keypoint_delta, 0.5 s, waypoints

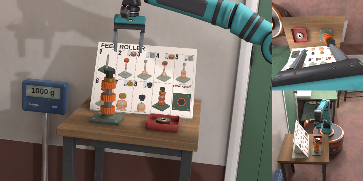R -14 243 1589, 0 100 1, -100 0 -5, 80. Base. Camera 528, 2 24 97, 100 -6 0

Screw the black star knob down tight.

done
